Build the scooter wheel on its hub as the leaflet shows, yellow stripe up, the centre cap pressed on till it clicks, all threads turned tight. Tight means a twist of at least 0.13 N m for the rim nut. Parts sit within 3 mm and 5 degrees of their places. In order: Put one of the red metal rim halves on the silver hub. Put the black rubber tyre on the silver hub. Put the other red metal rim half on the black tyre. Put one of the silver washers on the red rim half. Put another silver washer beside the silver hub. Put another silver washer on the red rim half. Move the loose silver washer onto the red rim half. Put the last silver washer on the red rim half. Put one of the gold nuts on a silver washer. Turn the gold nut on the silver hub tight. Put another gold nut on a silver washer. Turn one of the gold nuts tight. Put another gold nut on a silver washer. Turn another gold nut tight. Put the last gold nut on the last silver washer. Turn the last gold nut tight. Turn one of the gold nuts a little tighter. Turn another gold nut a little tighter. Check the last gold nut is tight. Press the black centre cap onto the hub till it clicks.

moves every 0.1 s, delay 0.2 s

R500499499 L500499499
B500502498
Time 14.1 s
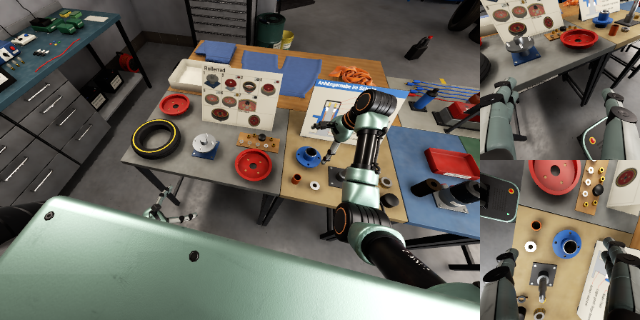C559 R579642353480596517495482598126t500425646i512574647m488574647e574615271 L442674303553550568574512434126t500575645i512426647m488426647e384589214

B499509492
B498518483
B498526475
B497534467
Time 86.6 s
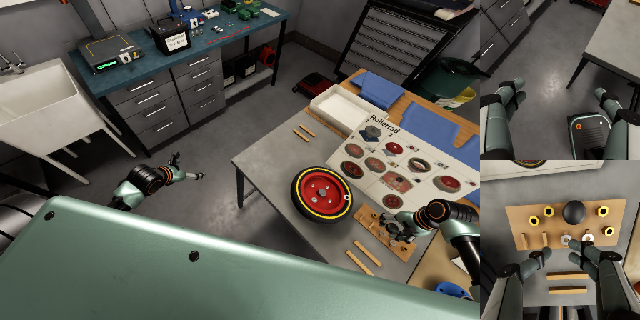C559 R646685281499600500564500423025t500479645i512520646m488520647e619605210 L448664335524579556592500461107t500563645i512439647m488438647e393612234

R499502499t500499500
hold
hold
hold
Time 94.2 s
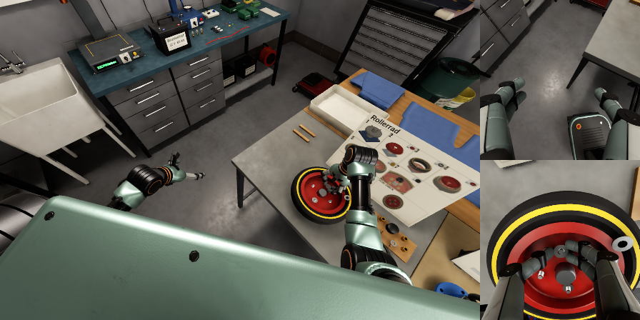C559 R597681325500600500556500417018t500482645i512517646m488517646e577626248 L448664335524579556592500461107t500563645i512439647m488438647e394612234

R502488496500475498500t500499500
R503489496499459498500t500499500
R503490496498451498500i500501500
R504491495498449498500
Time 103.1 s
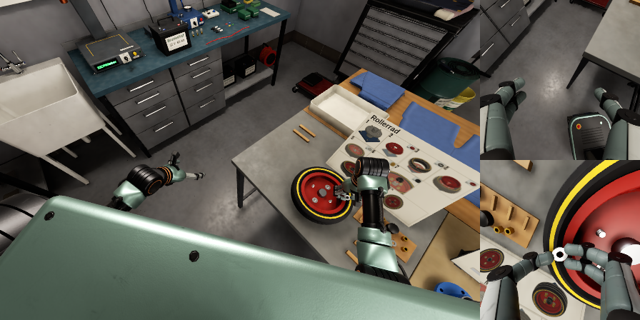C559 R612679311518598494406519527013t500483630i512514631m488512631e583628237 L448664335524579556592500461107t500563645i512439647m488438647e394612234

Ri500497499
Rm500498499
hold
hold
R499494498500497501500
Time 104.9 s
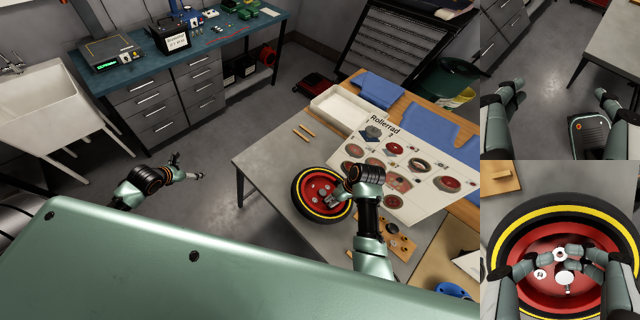C559 R596681309500600500416500445013t500483630i512514631m488513631e579630232 L448664335524579556592500461107t500563645i512439647m488438647e394612234

R500501499
R500502499
R499503499
R500502499
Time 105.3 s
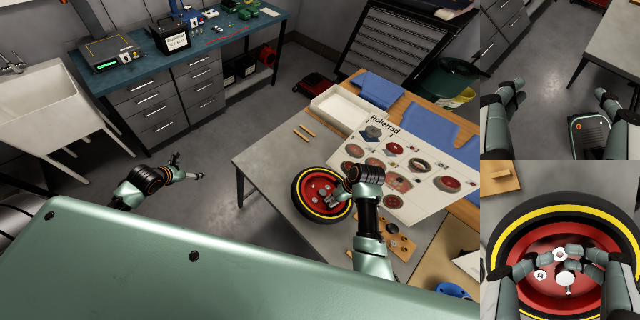C559 R596682309500600500416500445013t500483630i512514631m488513631e579630232 L448664335524579556592500461107t500563645i512439647m488438647e394612234

R500501499
R500501499
hold
R500500499
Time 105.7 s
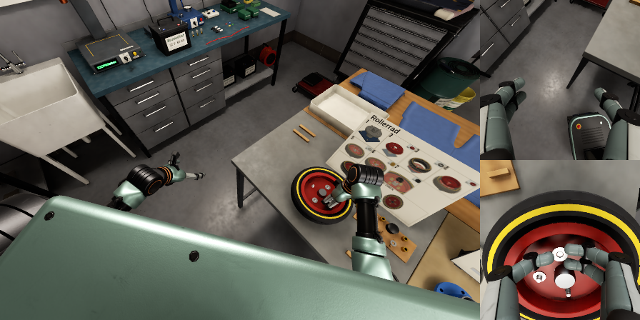C559 R596683309500600500416500446013t500483630i512514631m488513631e578630232 L448664335524579556592500461107t500563645i512439647m488438647e394612234

hold
hold
hold
R500501499t500502499
R500502499t500501500i500499500m500499500
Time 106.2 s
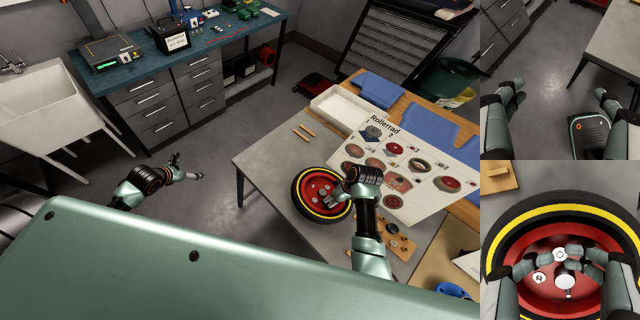C559 R596683309500600500416500446013t500483630i512514631m488513631e578630232 L448664335524579556592500461107t500563645i512439647m488438647e394612234

R500502499t500499500i500501500m500501500
Rt500498500i500503500m500503500
R500498499t500496500i500504500m500504500
R500494499i500505500m500506500
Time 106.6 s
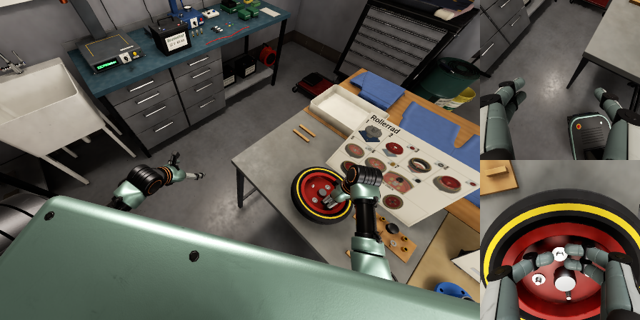C559 R596684309500600500416500446013t500483630i512514631m488513631e578630232 L448664335524579556592500461107t500563645i512439647m488438647e394612234

R500484499i500503500
R500474499
R501469499
R501470499
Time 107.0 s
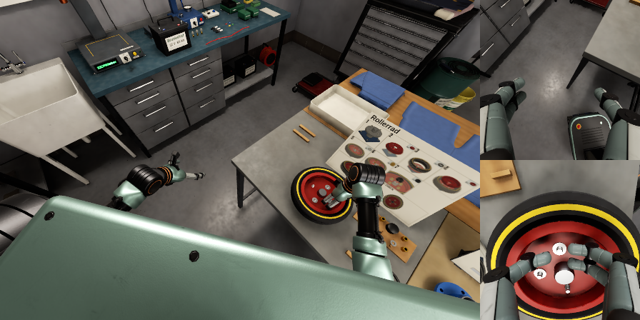C559 R596679309500600500416500445022t500480630i512519631m488518631e579630232 L448664335524579556592500461107t500563645i512439647m488438647e394612234

R500480499
hold
hold
hold
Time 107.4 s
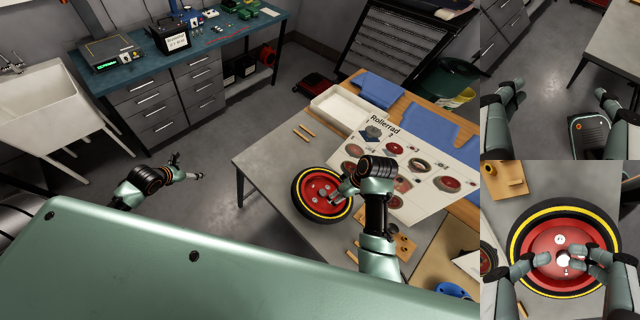C559 R596669309500600500416500446023t500479630i512519631m488519631e581629233 L448664335524579556592500461107t500563645i512439647m488438647e394612234

R500499499
hold
Rt500494506i500506506m500506506
Rt500479515i500523515m500523515
Rt500458517i500543517m500542517
Rt500456510i500547509m500547509
Rt500470502
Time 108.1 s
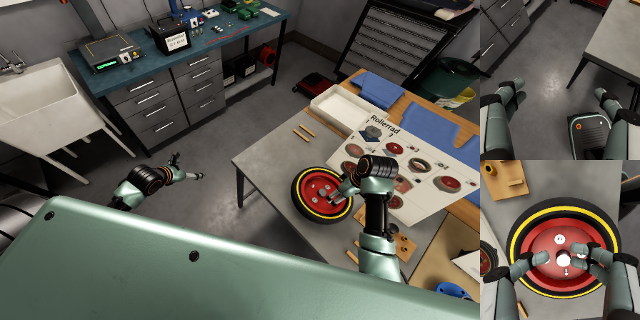C559 R596669309500600500416500446036t500473636i512526638m488526638e581629233 L448664335524579556592500461107t500563645i512439647m488438647e394612234

Rt500482498i500517498m500517498
Rt500492498
hold
R501499498t500504500i500496500m500496500
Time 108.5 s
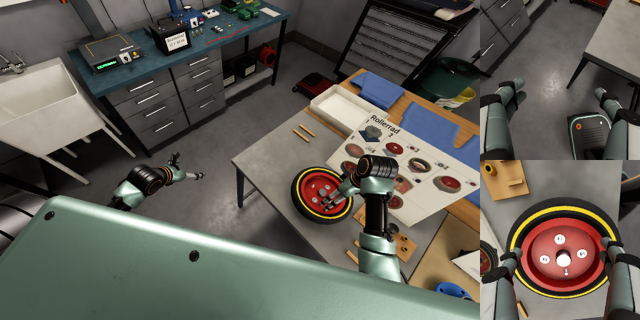C559 R596669309500600500416500446126t500429647i512572647m488572647e581629233 L448664335524579556592500461107t500563645i512439647m488438647e394612234

R504495496t500512500i500488500m500488500
R509492493500501500500t500512500
R520495486500506500500t500510499i500490499m500490499
R531500478500513500500t500507499i500490499m500490499
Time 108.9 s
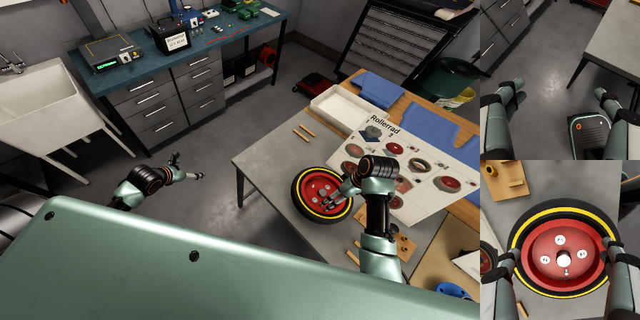C559 R597668308500600500416500445121t500430646i512569648m488569647e583628232 L448664335524579556592500461107t500563645i512439647m488438647e394612234

R535504476500520501500t500505500i500490500m500489500
R535507476500526501500t500505500i500489500m500488500
R534509477501527500500t500506500i500488500m500488500
R533510477501527500500t500507500i500489500m500488500
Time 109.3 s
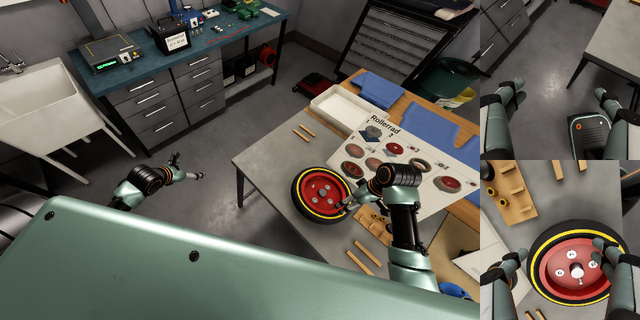C559 R608668301500600500407500462096t500442646i512555647m488555646e598623223 L448664335524579556592500461107t500563645i512439647m488438647e394611234

R532511477500528500500t500508500i500488500m500488500
R532511477500528500500t500508500i500488500m500488500
R532512478500527500500t500509500i500488500m500488500
R533513477500528500500t500509500i500488500m500488500
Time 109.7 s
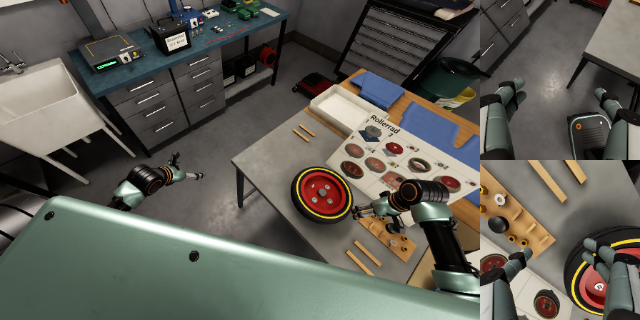C559 R623673291500600500400500504076t500449646i512542647m488541647e612612213 L448664335524579556592500461107t500563645i512439647m488438647e394612234

R533514477500528500500t500509500i500488500m500488500
R531514478500527500500t500511500i500489500m500495500
R531514478500527499500t500512500i500494500m500495500
R530515479500526499500t500512500i500496500m500496500
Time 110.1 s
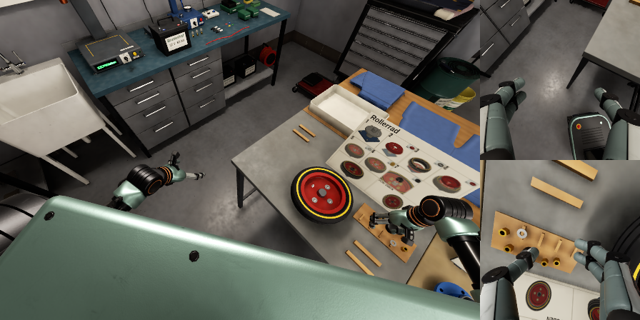C559 R638679282500600500411500545051t500460646i512528647m488527647e620602207 L448664335524579556592500461107t500563645i512439647m488438647e393612234

R526514481500519500500t500509500i500499500m500499500
R520512486500510500500t500503499i500496499m500495499
R512509491t500503500i500499500m500499500
R506507494t500504499i500497499m500497499
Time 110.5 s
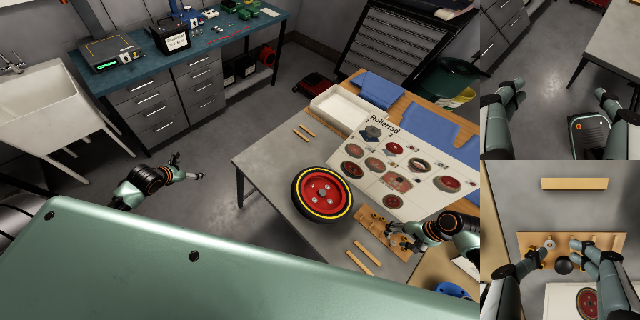C559 R651686273499600500433500574032t500473646i512522647m488522647e623598205 L448664335524579556592500461107t500563645i512439647m488438647e394612234

R502504497501500499500t500509497i500494498m500495498
Rt500501500i500499500m500499500
R500499499t500504499i500497499m500497499
Rt500498501i500504501m500503501
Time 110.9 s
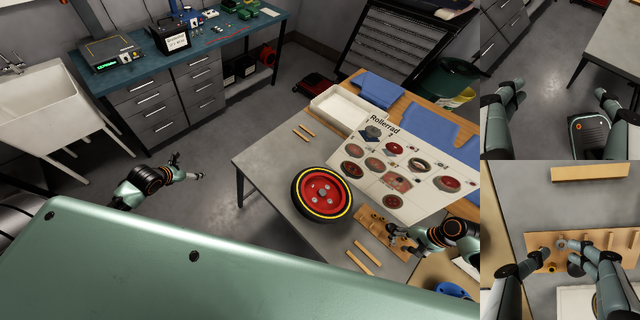C559 R655690270500600500436500576024t500478645i512519646m488519646e622599205 L448664335524579556592500461107t500563645i512439647m488438647e393612234

Rt500499501
R499499500m500503501
hold
hold
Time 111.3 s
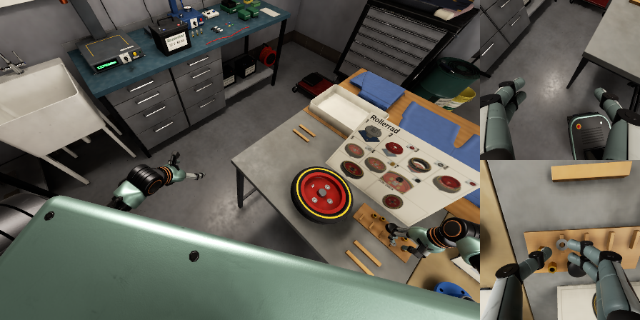C559 R655690270500600500436500576024t500479645i512520646m488520646e622599205 L448664335524579556592500461107t500563645i512439647m488438647e394612234

R498499500
R497499500
hold
hold
hold
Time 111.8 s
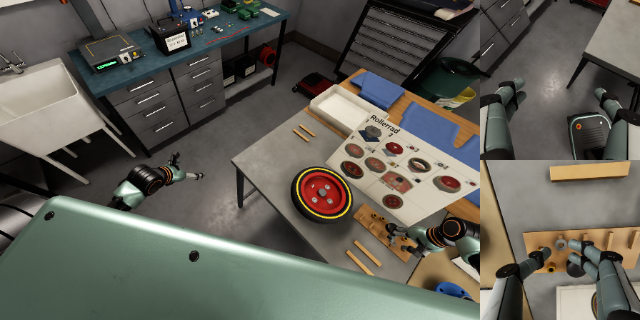C559 R655690270500600500435500576026t500478645i512521646m488521646e622599205 L448664335524579556592500461107t500563645i512439647m488438647e394612234

R500504499
R499508499
R499510500
R499510500
R499508500
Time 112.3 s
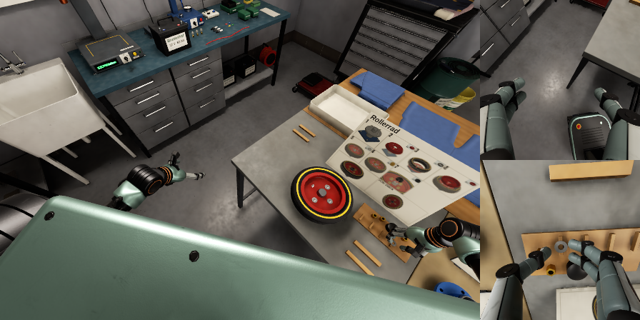C559 R655692270500600500436500576026t500478645i512521646m488521646e621601206 L448664335524579556592500461107t500563645i512439647m488438647e394612234

R499505499
R500502499
hold
hold
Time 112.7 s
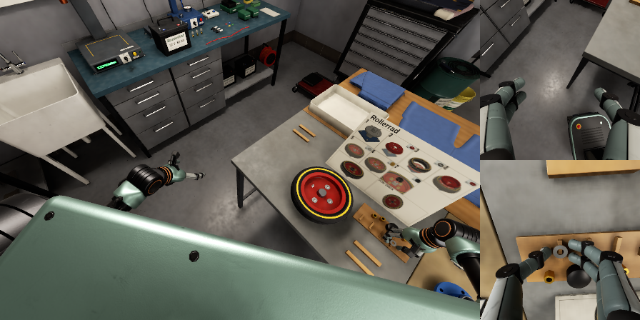C559 R655696271500600500436500576026t500478645i512521646m488521646e619604207 L448664335524579556592500461107t500563645i512439647m488438647e394612234

hold
Rt500504500i500496500m500496500
R500501499500499500500
Rt500504500i500496500m500496500
R499500500500499500500t500504500i500496500m500496500
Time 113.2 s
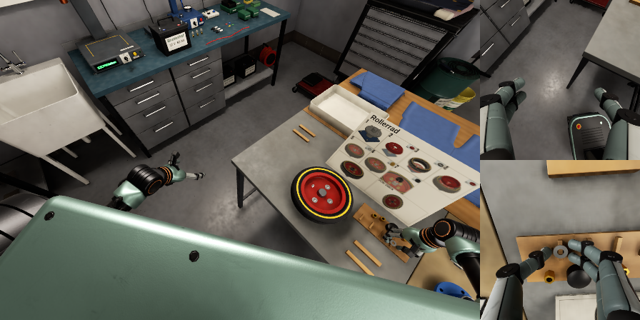C559 R655696271500600500435500576023t500479645i512520646m488519646e619604208 L448664335524579556592500461107t500563645i512439647m488438647e394612234

Rt500504500i500496500m500496500
R499499500500499501500t500505500i500496500m500496500
R495493502500500501500t500501500i500499500m500499500
R489485507500501500500t500506497i500497498m500496498
